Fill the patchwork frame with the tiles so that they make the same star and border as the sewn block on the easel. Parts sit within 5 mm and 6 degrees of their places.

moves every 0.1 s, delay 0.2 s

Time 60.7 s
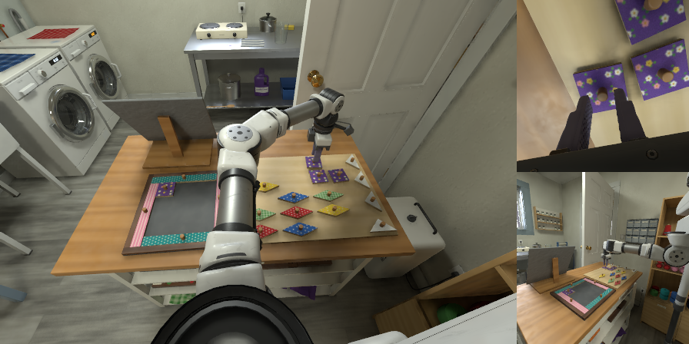C547 R555641402500600498497498400026e491575341

R500511500
R500509500
R500505500
R500502500
hold
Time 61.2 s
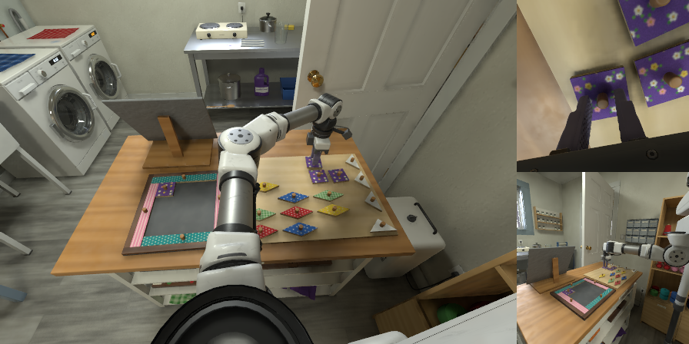C547 R555645402500600498497498400026e491577341

hold
R500500500500500500474
hold
hold
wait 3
R500496500
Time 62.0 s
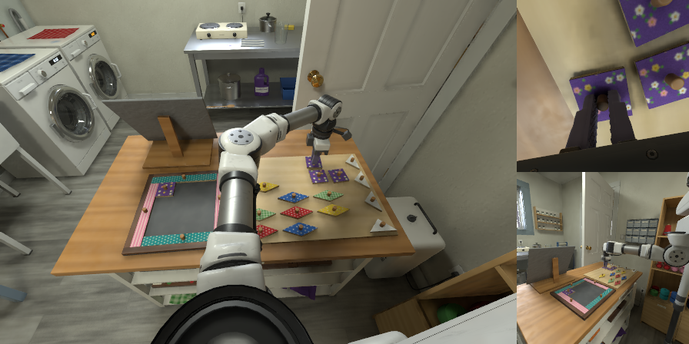C547 R555646402500600498497498400014e491577341

R500489500
R497483499
R492481498
R483482495
R473485492500499500500
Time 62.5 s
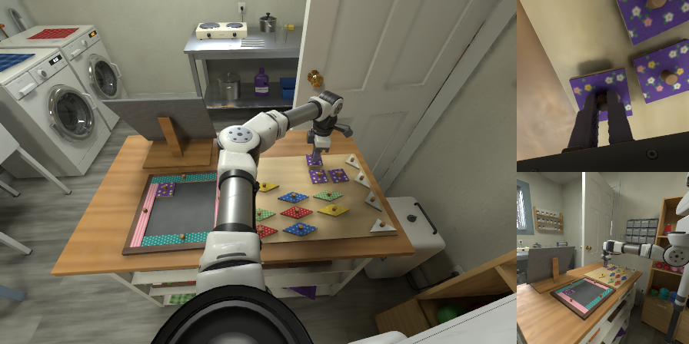C547 R554642402500600498497498400011e490575341

R462491488e458498493
R454496486499498500500
R450500485
R449501484500498500500
R449501484500498500500
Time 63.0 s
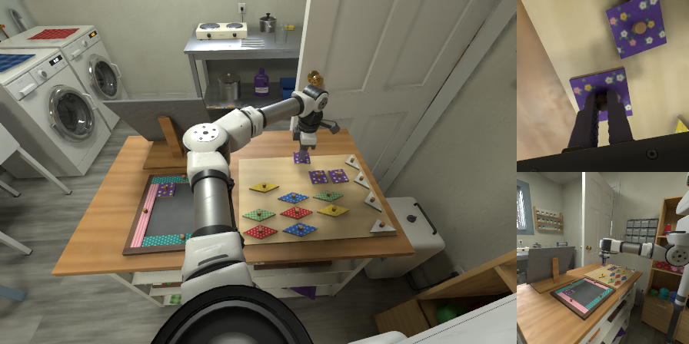C546 R541636398500600499498499400011e472573337

R449500484499498500500
R449500484499498500500
R449500484
R449500484500498500500
R449500484
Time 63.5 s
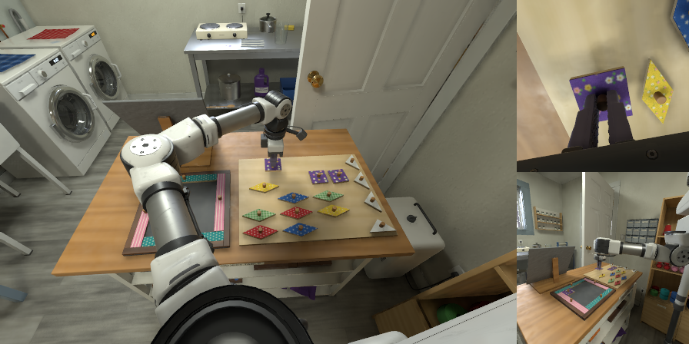C547 R511636388501600499503499400011e447572326

R449501484499498501500
R449501484499498501500
R449500484499498500500
R449500484500498500500
R452500485
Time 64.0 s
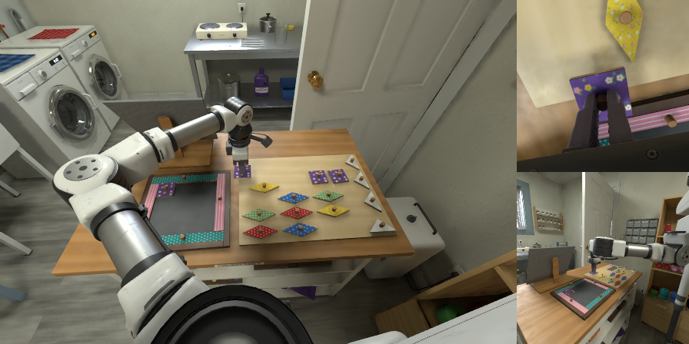C547 R484636380501600499506499400011e429571310

R457500487500499500500e482502472
R465502490499499500500e486504477
R474506492
R484510495500499501500
R493515498
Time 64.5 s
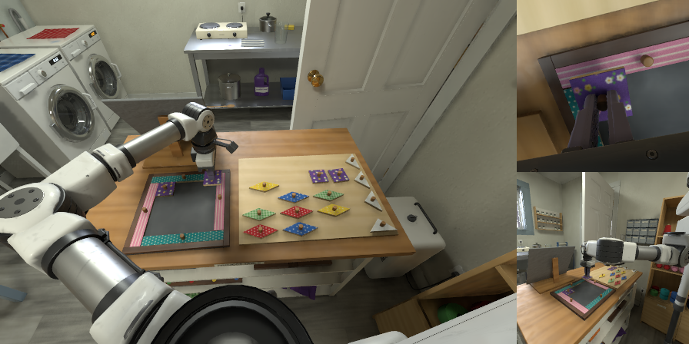C546 R460636372501600499508499400011e417571294

R498514500
R499510500
R499505500
R500502500
hold
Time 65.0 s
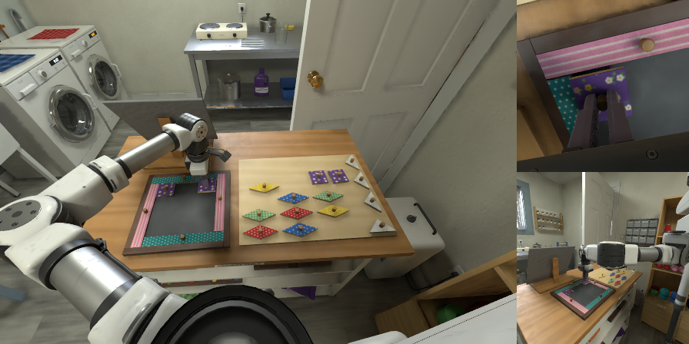C547 R456643371501600499509499400011e416574292

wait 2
R500500500
R500502500
R500504500
R500505500
R501505501
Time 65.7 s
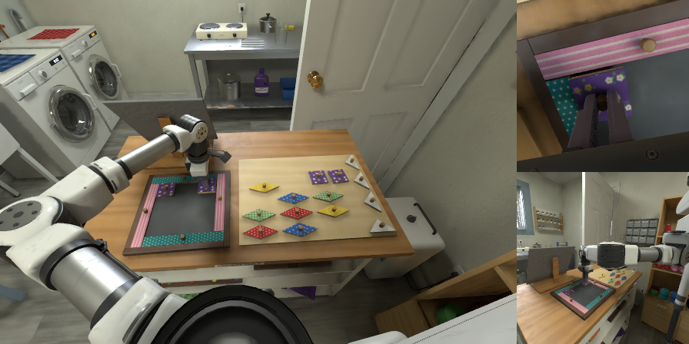C547 R456644371501600499509499400011e416574292

R502505502
R502504502
R501504501
R501502501
hold
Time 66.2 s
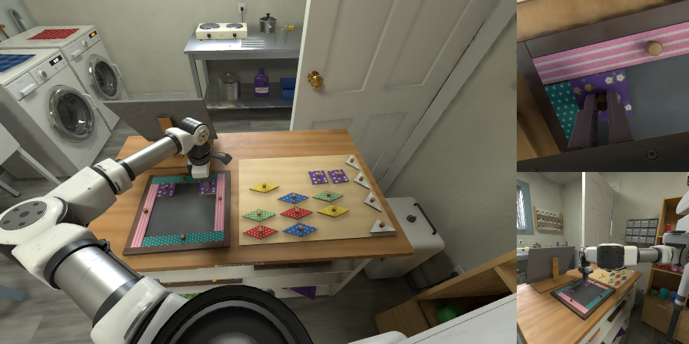C547 R456646372501600499510499400011e416576293

hold
R501500500500500499515
hold
hold
hold
R500497500
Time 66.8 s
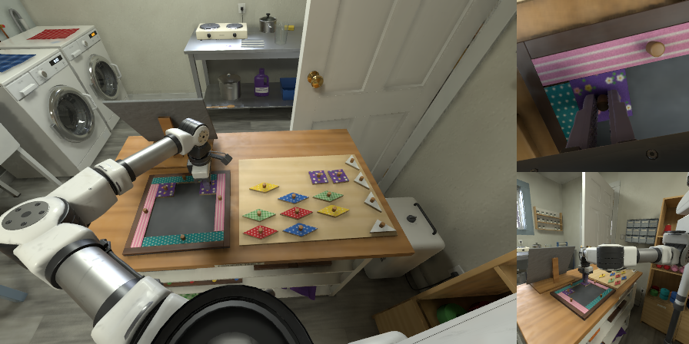C547 R457647372501600499509498400021e417576293

R500492500
R503487500
R508484501
R518484503
R530488504
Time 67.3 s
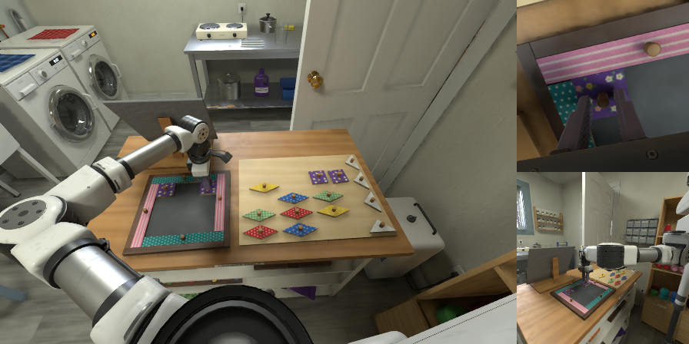C547 R457644372501600499509498400026e416575293

R542493505
R551497506
R556499506
R557500506
R556500507
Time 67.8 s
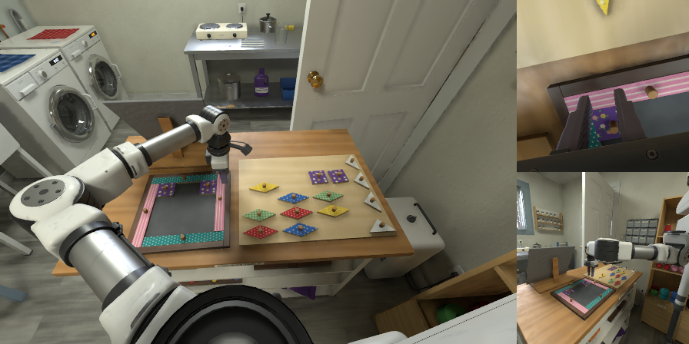C546 R475638374501600498509498400026e422572302

R556500507
R556500507501499500500
R557500506e536504530
R556500506
R556500506
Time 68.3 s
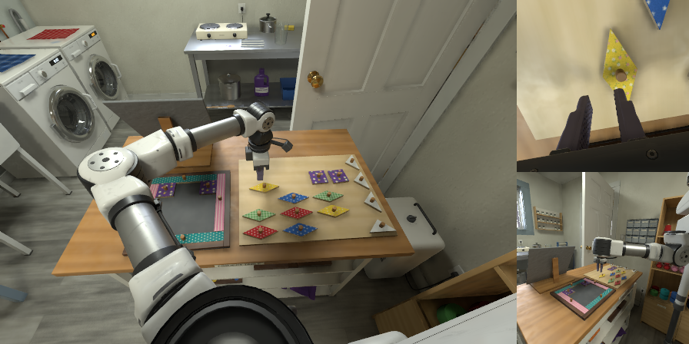C547 R505638378501600498510498401026e438572319

R556499507
R557500506
R554500506
R549500506
R541501505
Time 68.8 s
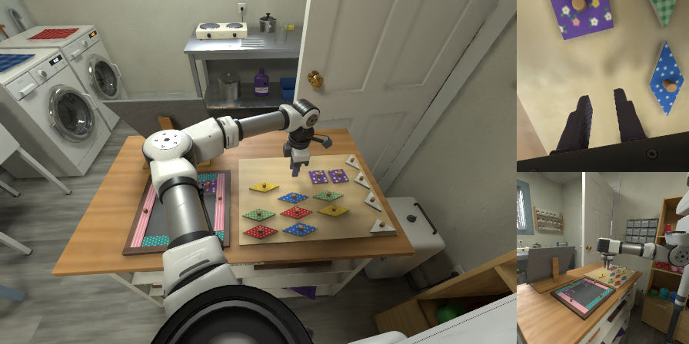C546 R532638381500600498510498401026e460572333

R532504503
R521506502
R512507501
R505505501
hold
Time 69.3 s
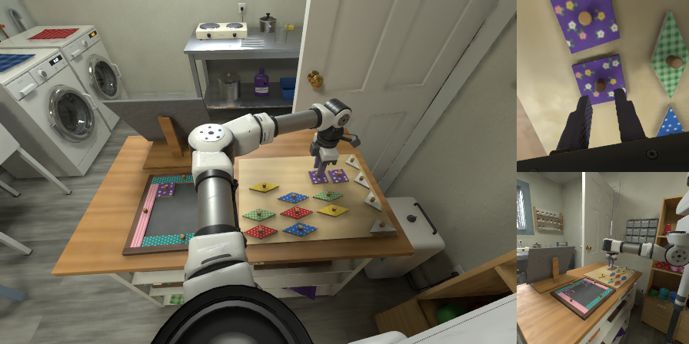C547 R554639383500600498510498401026e478574339

hold
R500500500
hold
R500502500
R500506500
R500509500
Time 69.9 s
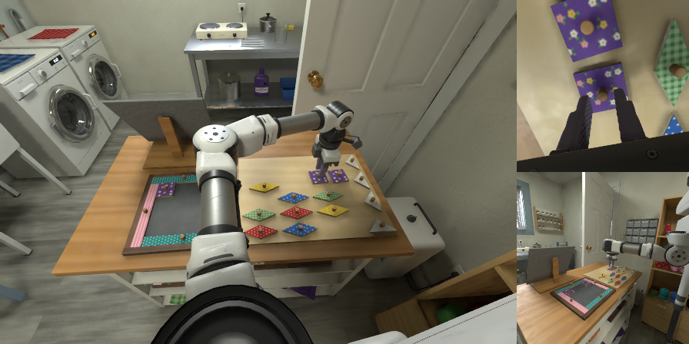C547 R556641383500600498510498401026e479574339

R500511500
R499510500
R499507500
R500504500
hold
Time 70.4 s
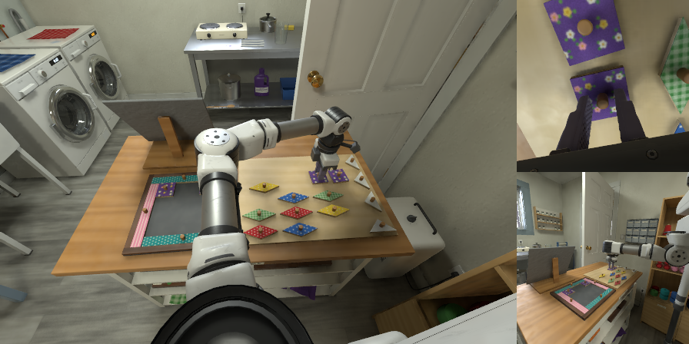C547 R556645383500600498510498401026e479576339

hold
hold
R500499500500500500474
hold
hold
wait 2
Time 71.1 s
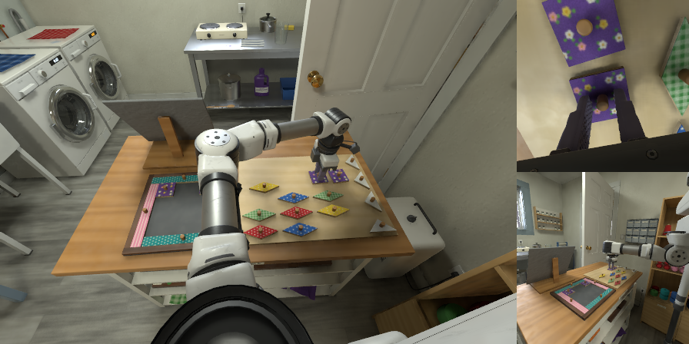C547 R556646383500600498510498401019e479577339

hold
R500497500
R500490500
R497484499
R492481496
R484482492
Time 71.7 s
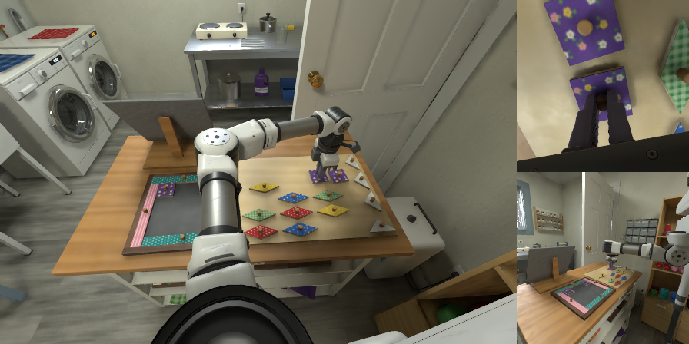C547 R556644383500600498510498401011e479576339

R473485487
R463491482
R455496478e454499483
R451500476
R449501475499500500500
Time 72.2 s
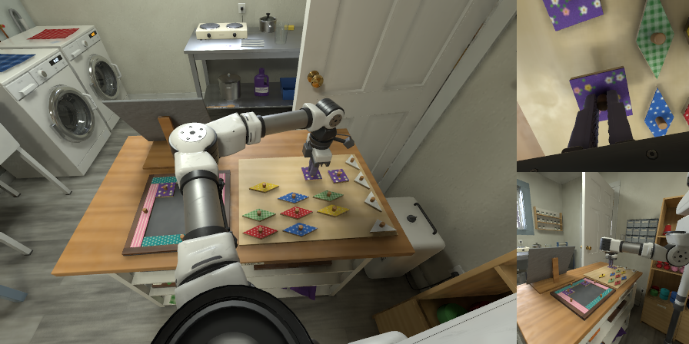C547 R545636378500600499510499401011e466571336

R449500475
R450500475
R450500476
R450500476
R450500475499501500500
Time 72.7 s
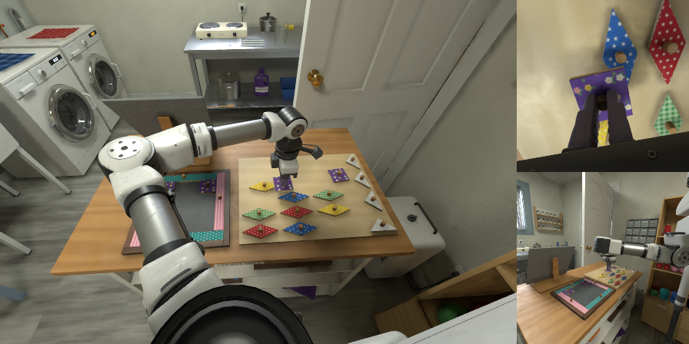C546 R518635365501600499510499401011e440569321

R450500475e463501456
R449500476e467501454
R449501476e470500451
R450501476e472499448
R450500476e476499447
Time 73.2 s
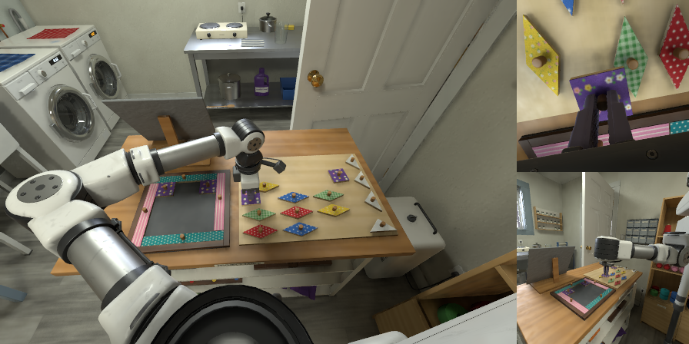C547 R492635352501600499509499400011e420569298

R453500477500501501500
R458500479
R466502483
R475506487
R484510492
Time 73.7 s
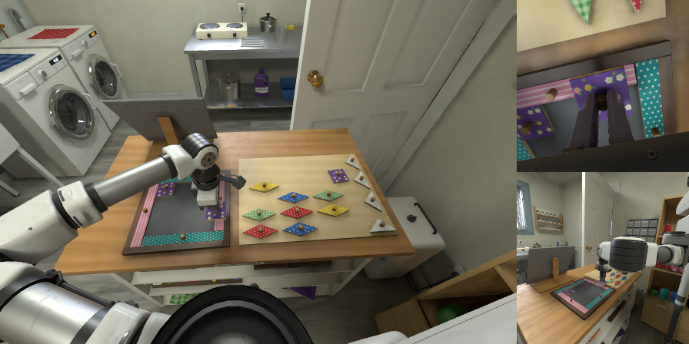C546 R467635340501600500508500400011e409569272

R492514497
R497514499
R500511500
R501506500
hold
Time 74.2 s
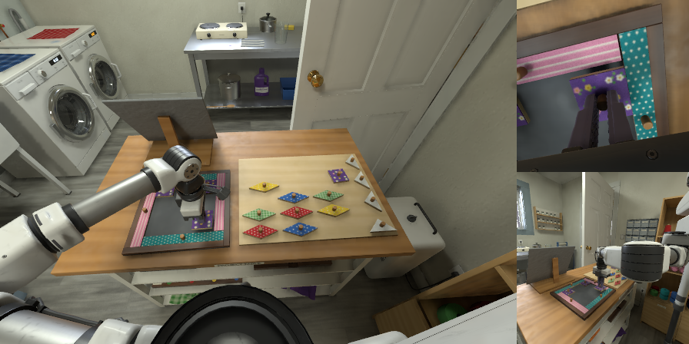C547 R459641336501600499509499400011e407571263

R500500500
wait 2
R500501500
R499502500
R499504500
R500505500
